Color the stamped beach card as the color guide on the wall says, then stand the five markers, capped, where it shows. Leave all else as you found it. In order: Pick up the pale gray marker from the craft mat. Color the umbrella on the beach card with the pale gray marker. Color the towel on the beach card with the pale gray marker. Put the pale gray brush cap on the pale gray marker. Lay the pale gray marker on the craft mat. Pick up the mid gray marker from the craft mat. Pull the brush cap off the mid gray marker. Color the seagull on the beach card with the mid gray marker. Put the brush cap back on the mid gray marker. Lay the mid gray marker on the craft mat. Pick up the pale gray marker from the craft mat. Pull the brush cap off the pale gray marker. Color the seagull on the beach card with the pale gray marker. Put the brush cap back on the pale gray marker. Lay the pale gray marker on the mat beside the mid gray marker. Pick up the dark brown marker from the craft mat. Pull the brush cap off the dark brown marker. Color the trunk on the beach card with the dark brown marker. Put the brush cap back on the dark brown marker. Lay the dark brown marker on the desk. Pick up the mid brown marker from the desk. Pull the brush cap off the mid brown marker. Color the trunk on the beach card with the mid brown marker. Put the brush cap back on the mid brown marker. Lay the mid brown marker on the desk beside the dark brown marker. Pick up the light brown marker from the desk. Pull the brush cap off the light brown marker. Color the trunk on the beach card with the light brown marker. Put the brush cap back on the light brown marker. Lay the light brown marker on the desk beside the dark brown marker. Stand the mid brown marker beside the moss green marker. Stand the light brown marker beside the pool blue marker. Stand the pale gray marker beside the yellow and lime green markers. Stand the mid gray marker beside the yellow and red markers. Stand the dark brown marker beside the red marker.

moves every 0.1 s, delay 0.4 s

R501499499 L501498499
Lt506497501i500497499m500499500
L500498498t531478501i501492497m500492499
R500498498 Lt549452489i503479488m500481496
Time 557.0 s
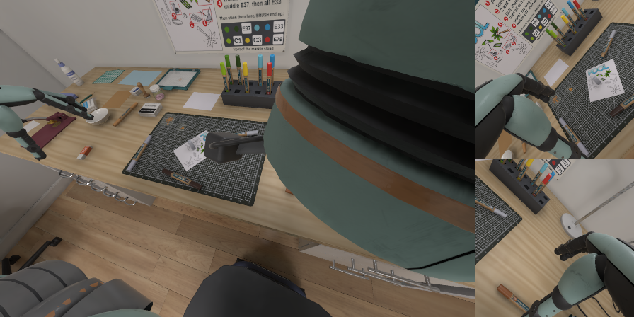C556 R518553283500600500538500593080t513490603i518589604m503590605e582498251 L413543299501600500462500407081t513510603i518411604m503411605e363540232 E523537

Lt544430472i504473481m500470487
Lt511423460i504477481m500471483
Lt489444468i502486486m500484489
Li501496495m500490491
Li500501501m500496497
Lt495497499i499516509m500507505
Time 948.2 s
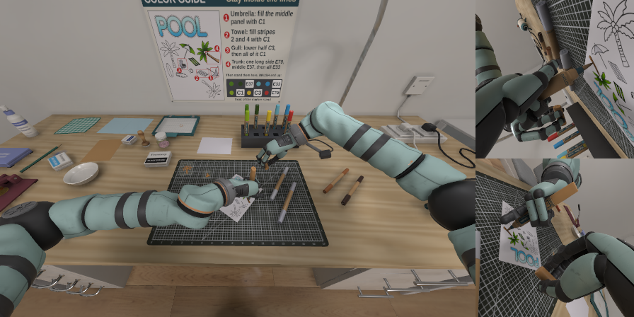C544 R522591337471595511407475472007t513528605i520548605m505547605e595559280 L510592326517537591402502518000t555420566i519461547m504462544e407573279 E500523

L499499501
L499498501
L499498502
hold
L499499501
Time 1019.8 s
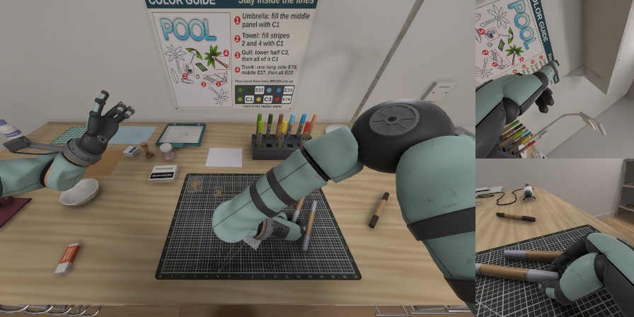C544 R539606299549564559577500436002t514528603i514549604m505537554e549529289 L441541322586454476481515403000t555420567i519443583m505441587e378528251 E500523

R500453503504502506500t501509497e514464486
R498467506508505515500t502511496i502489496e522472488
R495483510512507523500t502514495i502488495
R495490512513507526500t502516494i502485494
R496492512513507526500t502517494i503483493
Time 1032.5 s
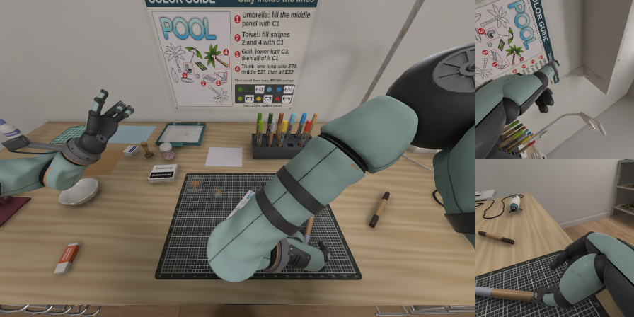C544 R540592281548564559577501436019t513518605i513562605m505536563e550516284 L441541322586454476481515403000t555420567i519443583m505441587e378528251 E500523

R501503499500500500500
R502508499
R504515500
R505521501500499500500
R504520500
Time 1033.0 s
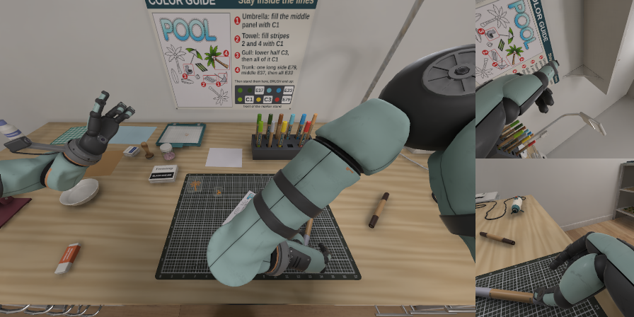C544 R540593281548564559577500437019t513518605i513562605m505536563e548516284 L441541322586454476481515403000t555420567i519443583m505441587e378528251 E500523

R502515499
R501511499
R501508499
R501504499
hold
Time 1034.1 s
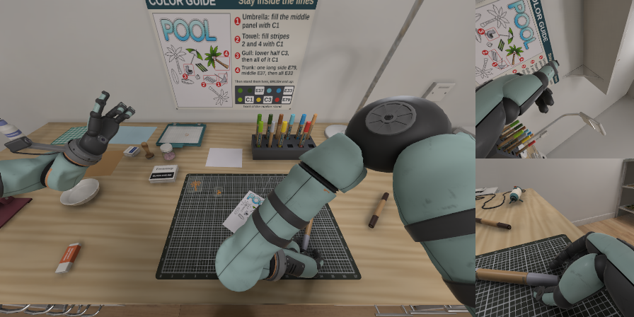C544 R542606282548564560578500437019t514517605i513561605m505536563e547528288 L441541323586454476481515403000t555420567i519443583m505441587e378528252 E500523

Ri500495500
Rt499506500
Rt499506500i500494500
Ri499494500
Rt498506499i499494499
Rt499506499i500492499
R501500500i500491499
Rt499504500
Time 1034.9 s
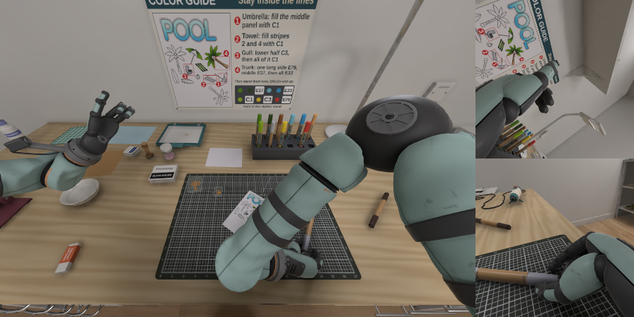C544 R542606282548564560578500437011t514523605i513558606m505536563e547528288 L441541322586454476481515403000t555420567i519443583m505441587e378528252 E500523

Rt499502500
Rt500507498i501490497m500500499
Rt501515494i503482493m500500497
Rt502521490i504476489
Ri504478490m500500497
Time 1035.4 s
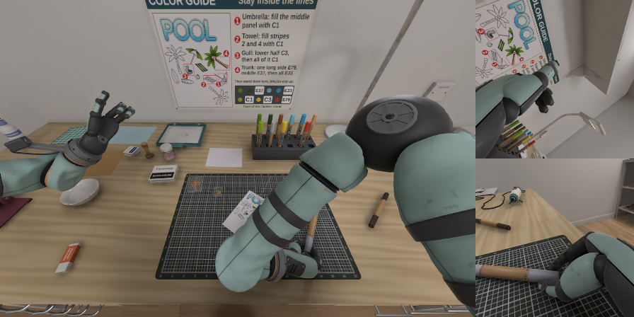C544 R542606282548564560578500437004t513528605i513554606m505536563e547528288 L441541323586454476481515403000t555420567i519443583m505441587e378529252 E500523

Rt501522491i503478490m500500497
hold
Rm500500497
hold
R501498500
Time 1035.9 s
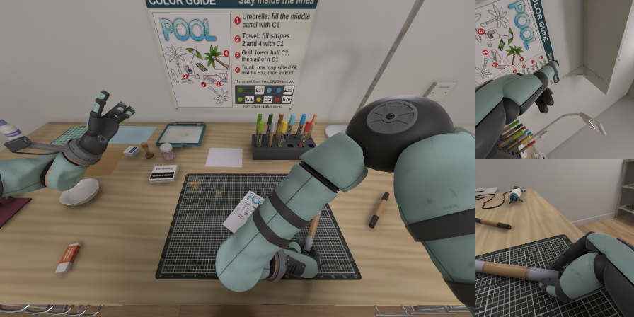C544 R542606282548564560578500437001t514530604i513551605m505536559e547528288 L441541322586454476481515403000t555420567i519443583m505441587e378528251 E500523

R501494500t501521491m500500498
R501488499t502519492i503481492m500500498
R501477498t502512496i502488496m500500498
R501466500500500501500t502510497i501490497m500501498
R503457503502502503500t502511496i501489496e521466489
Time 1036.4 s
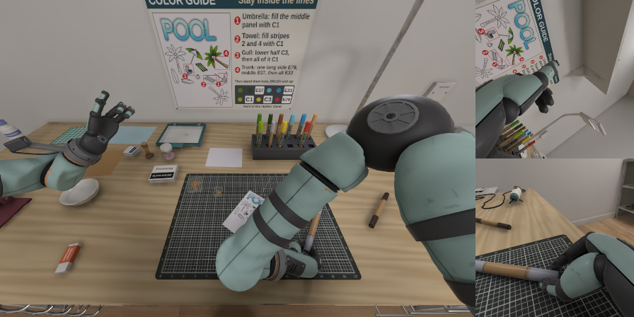C544 R542605282548564560578500437001t513530604i514551605m505537556e547528288 L441541322586454476481515403000t555420567i519443583m505441587e378528251 E500523

R507455508505505507500t502514495i501487495e531465486
R513468517509510513500t502516494i502484494
R518484525513515519500t503518493i503483494
R520491528515517522500t503521491i503481492
R520492528514516523500t503523490i504479491
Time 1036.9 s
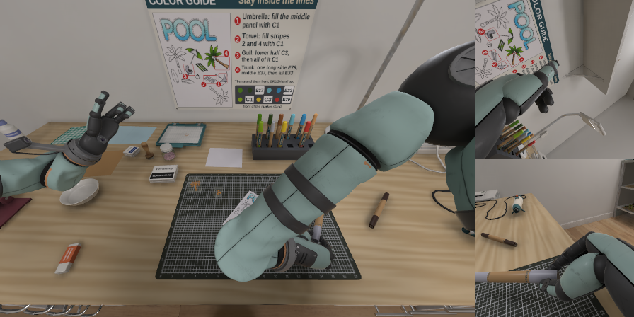C544 R543589283547565560577505436002t513529604i513551605m506537553e552515284 L441541322586454476481515403000t555420567i519443583m505441587e378528251 E500523

R518491527513515523500
R516490526513515524500
R515489526512515525500
R514489526511515525500
R512489526510514526500
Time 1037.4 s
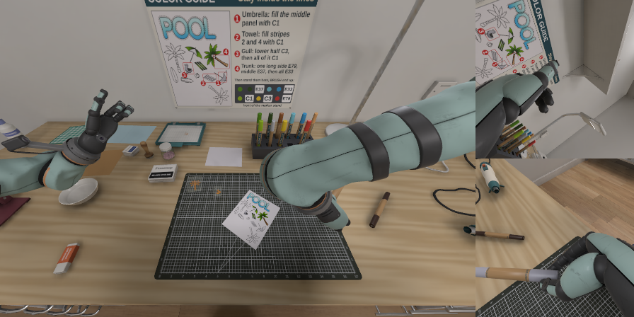C544 R551580297538567563546546424001t513530604i513550605m506538553e582509277 L441541322586454476481515403000t555420567i519443583m505441587e378528251 E500523

R511488525509514526500
R509487524507514526500
R507487523507514527500
R505486522506514527500
R503485522504514527500
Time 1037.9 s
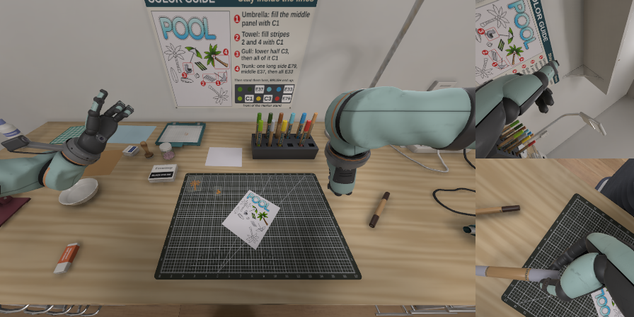C544 R558575312524569568494571430001t513530604i513550605m506538553e607517265 L441541322586454476481515403000t555420567i519443583m505441587e377528251 E500523

R501484522503515528500
R499484520503516528500
R495483519501516527500
R493482518499516526500
R490482517498518525500e499501502
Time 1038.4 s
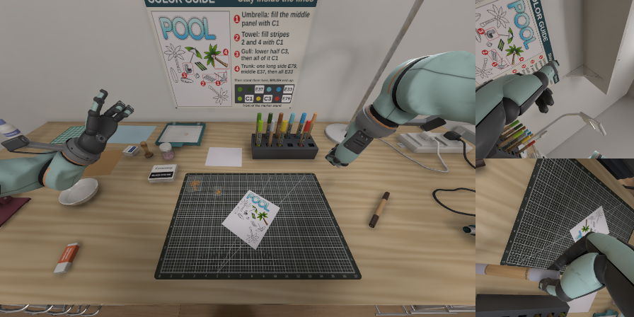C544 R561568326508571570440560446001t513530604i513550605m506538553e617524256 L441541322586454476481515403000t555420567i519443583m505441587e377528251 E500523

R488481516497519525500
R486480514496519523500
R485481512496519521500
R486483509496517517500
R488486506496513513500
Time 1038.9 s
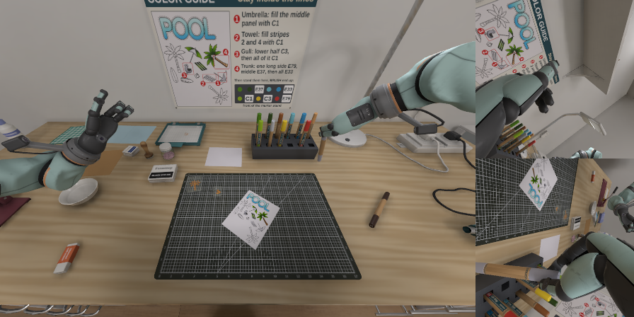C544 R557559337496572569406520474001t513530604i513550605m506538553e620526254 L441541322586454476481515403000t555420567i519443583m505441587e377528251 E500523

R491490504498509509500t503519492i503482493
R495493502499505505500t503512495i502489496m500500499
R498496500500502503500t502510496i501491497
Rt502510497
R501499499500500500500
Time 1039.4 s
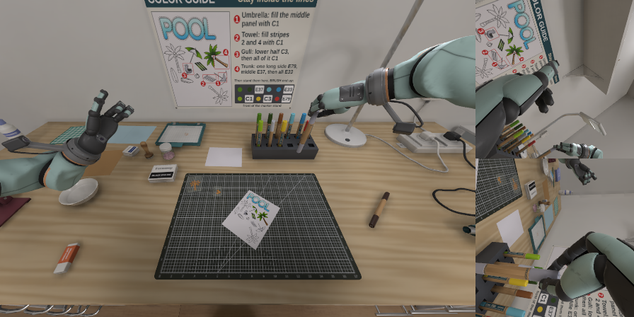C544 R550550343492576565401486504001t513530604i513550605m506538553e618525256 L441541322586454476481515403000t555420567i519443583m505441587e377528251 E500523

hold
hold
hold
hold
R500499503500500499500t500509497i501491498
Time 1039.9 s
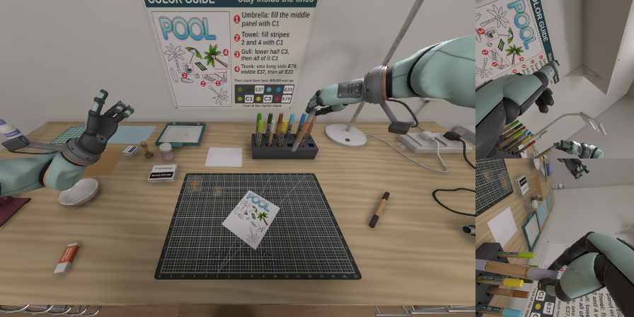C544 R549549344492576565402483508002t514529604i513551605m506538552e618525256 L441541322586454476481515403000t555420567i519443583m505441587e377528251 E500523

R500500509499500498500t500508497i501493498
R500500518499500497500t500507498m500500501
R499501527499500496500i501493498
R499502536498500494500t500508498e472501532
R500504540498500493500t500509497i501492498e466501534
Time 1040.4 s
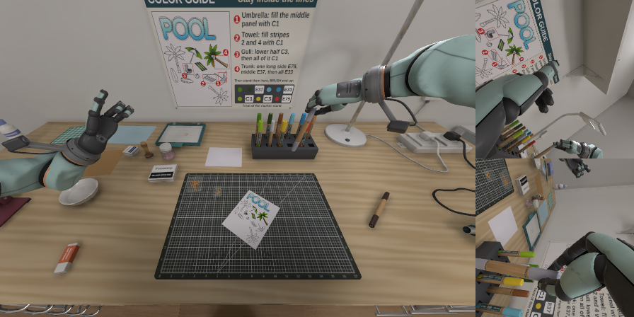C544 R549550345492576565402484507002t514530604i513551606m506537552e617525257 L441541322586454476481515403000t555420567i519443583m505441587e377528251 E500523

R500509531498501494500i501491497
R500515519499501496500t501510497i502490497
R500514508i502489497
R501510501t501509497i501492497
R501504498t500506498i500495498
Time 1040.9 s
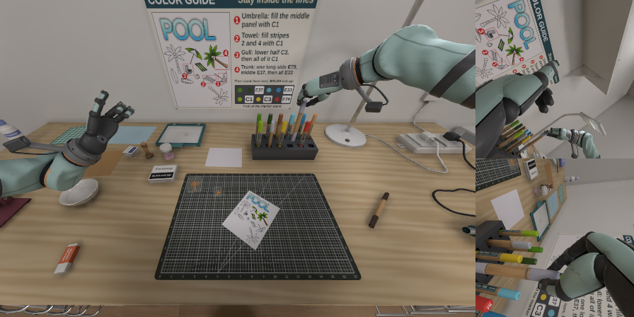C544 R549552362498579561401492507002t514529604i513552606m506537553e606526270 L441541322586454476481515403000t555420567i519443583m505441587e377528251 E500523

Rt500504499i500496499m500500502
hold
Rm500500503
hold
hold
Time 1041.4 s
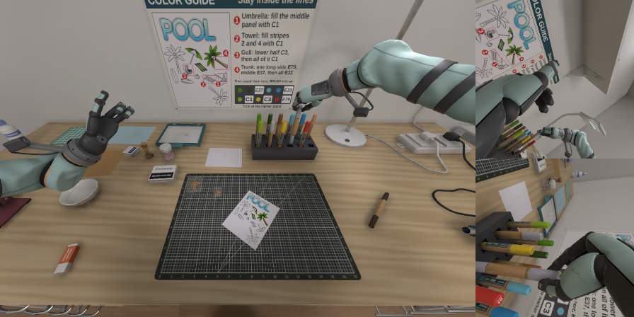C544 R549559367502579561400496508003t514529604i513552605m506537553e602529274 L441541322586454476481515403000t555420567i519443583m505441587e377528251 E500523

hold
hold
R501499498500500502500
R502501497499500503500
R502503497499500503500
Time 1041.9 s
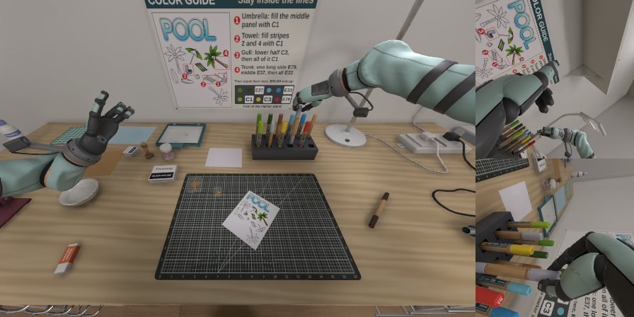C544 R549559367502580561400496508003t513529604i513552606m506537556e602529274 L441541322586454476481515403000t555420567i519443583m505441587e377528251 E500523

R501504497
R501505497500500501500
R501505498
R500502499
hold
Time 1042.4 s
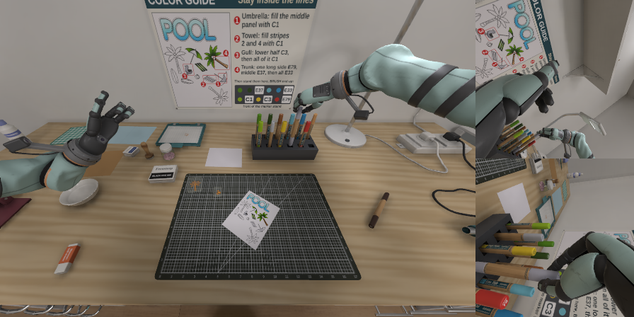C544 R550560366499580560401492508003t513529604i513552606m506537556e603530274 L441541322586454476481515403000t555420567i519443583m505441587e377528251 E500523

hold
hold
hold
hold
R500498498
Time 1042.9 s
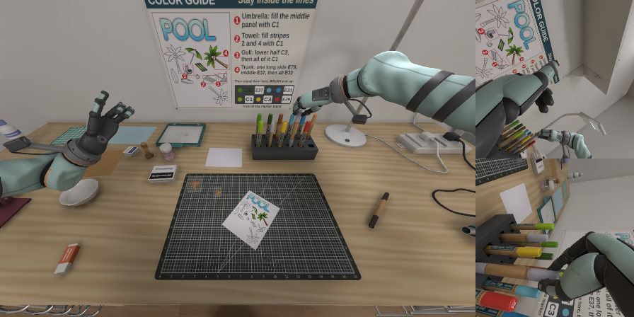C544 R550562366498580560401492508003t513529604i513552606m506537556e604532274 L441541322586454476481515403000t555420567i519443583m505441587e378528251 E500523

hold
hold
hold
hold
hold
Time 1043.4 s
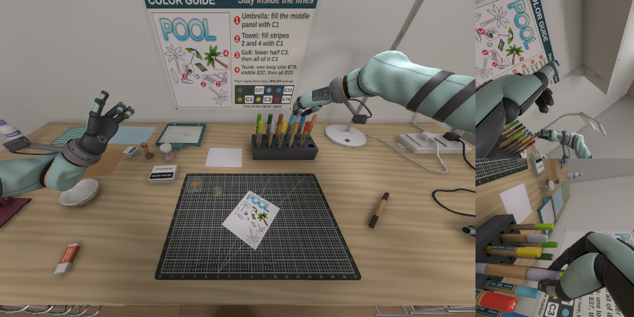C544 R550562366498580560401492508003t513529604i513552606m506537556e604532273 L441541322586454476481515403000t555420567i519443583m505441587e378528251 E500523

hold
hold
R500503499
R500509498
R500515498
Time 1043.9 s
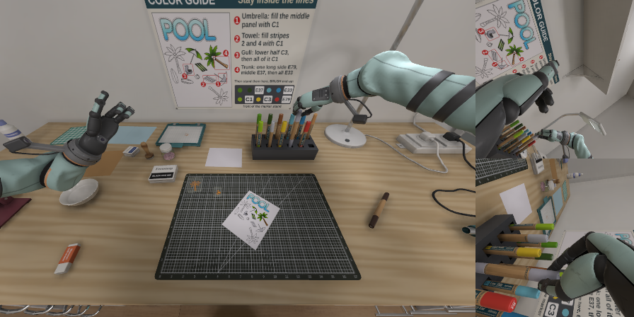C544 R550562366498580560401492508003t513529604i513552606m506537556e604532273 L441541322586454476481515403000t555420567i519443583m505441587e378528251 E500523

R500518499
R500515499
R501510498
R501505498
hold
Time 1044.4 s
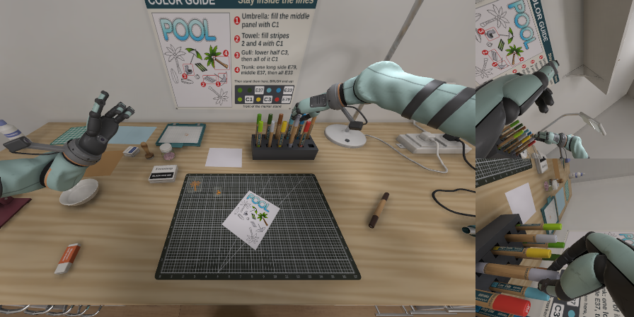C544 R550568366498580560401492508003t513529604i513552606m506537556e605534274 L441541322586454476481515403000t555420567i519443583m505441587e378528251 E500523

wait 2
Rt500503499i500498499
Rt501500500i500499500
Rt500499500i500501500
Rt500498500i500502500
Rt500498500i500502500
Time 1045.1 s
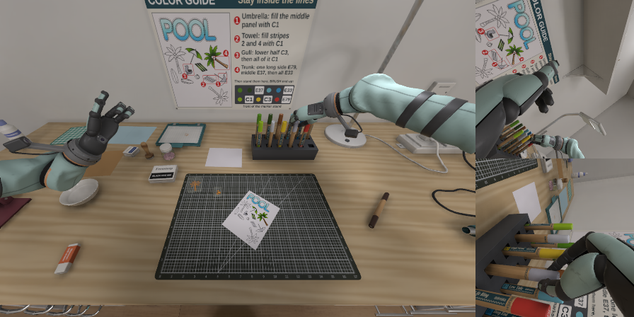C544 R550572366498580560401492508003t513529604i513552606m506537556e605537274 L441541322586454476481515403000t555420567i519443583m505441587e378528251 E500523

Rt500497500i500503500
Rt500493500i500506500m500500502
Rm500499503
Ri500503500m500499504
Rt499498500m500499503
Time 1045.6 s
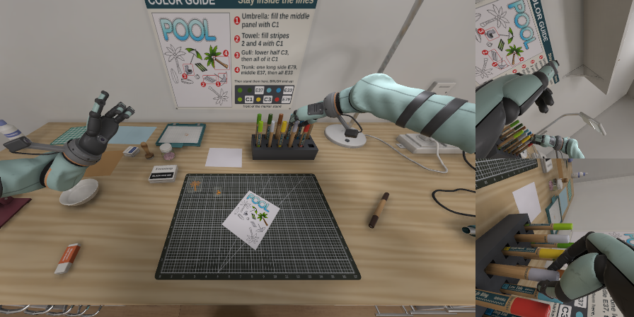C544 R550572366498580560401492508006t513527605i513554606m506537556e605537274 L441541322586454476481515403000t555420567i519443583m505441587e378528251 E500523

Rm500500503
hold
R500496498
R500491497e497495502
R500483495499499500500t500497500i500502500e497490500
R500476490499498498500
R501482482498493494500
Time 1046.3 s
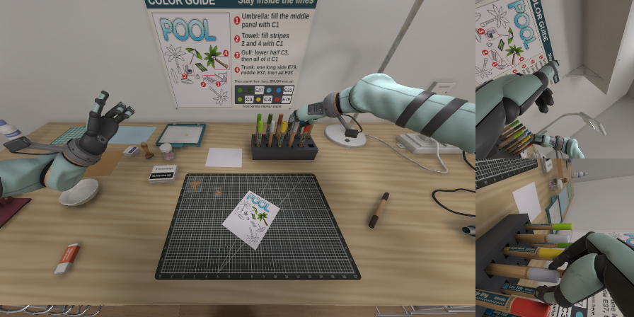C544 R550572366498580560401492508015t513520605i513559606m506536562e605537274 L441541322586454476481515403000t555420567i519443583m505441587e378528251 E500523

R503502472496486488500
R505516465494481483500
R506522463493479480500
R506522464492478480500
R508521464491479479500
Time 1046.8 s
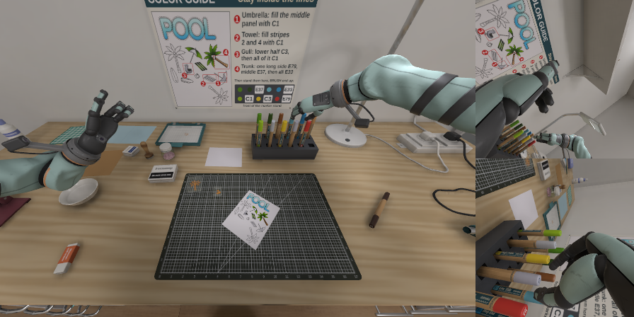C544 R550564361499581558400496503019t512517605i513561606m506537562e606531272 L441541322586454476481515403000t555420567i519443583m505441587e377528251 E500523

R510519465491479478500e494493503
R511517467490479479500
R513516468489480479500
R514515469489480478500
R515513470489480478500
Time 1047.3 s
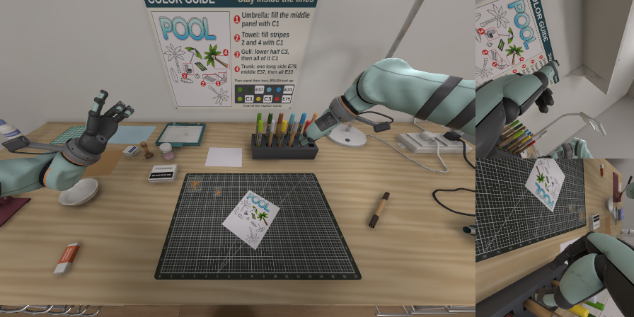C544 R553576342509587549411529464019t512517605i513561606m506537562e608529269 L441541322586454476481515403000t555420567i519443583m505441587e377528251 E500523

R516512472489481478500
R517511472489481479500
R518509473488481479500
R520508474488481479500
R521508475488481479500e489495507
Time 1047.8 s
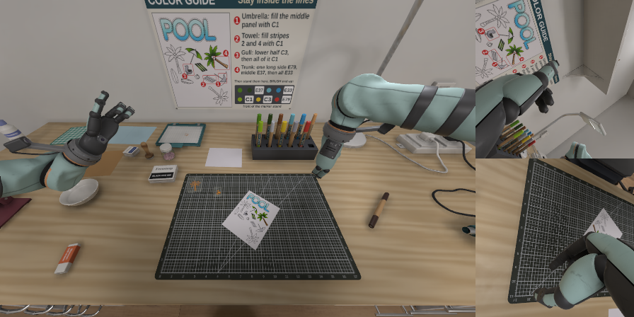C544 R561585325527588539449548429019t513517605i513561606m506537562e605526271 L441541322586454476481515403000t555420567i519443583m505441587e378528251 E500523

R522507476487481479500
R523505477487481479500
R524504478487481480500
R524503478487482480500
R522502481488484483500
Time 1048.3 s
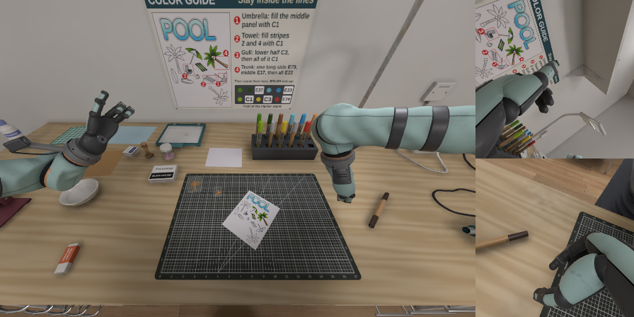C544 R571590312546582535493543410019t513517605i513561606m506537562e602524273 L441541322586454476481515403000t555420567i519443583m505441587e378529251 E500523

R518501485490487486500
R513501489493491490500
R508500493495494493500
R505499495
R502499497499499499500
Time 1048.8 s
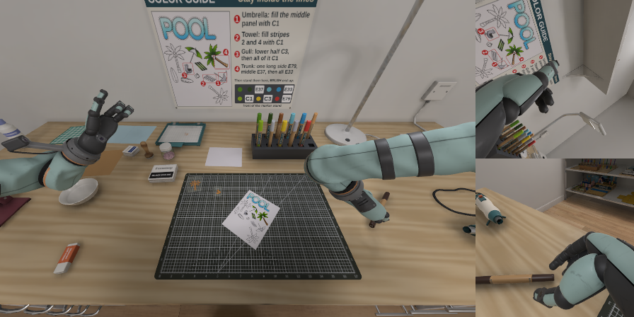C544 R585592299563569537540512409019t513517605i513561606m506537562e599521274 L441541322586454476481515403000t555420567i519443583m505441587e377528251 E500523

hold
hold
hold
hold
R501499499
